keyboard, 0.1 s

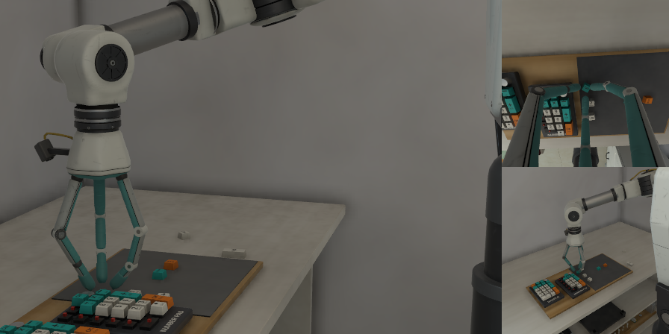R -197 357 1018, 0 100 0, 75 0 66, 23, tips 0 -18 199, 16 9 199, -15 9 199. Base. Camera 399, 0 20 98, 100 -1 0

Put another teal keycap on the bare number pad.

-
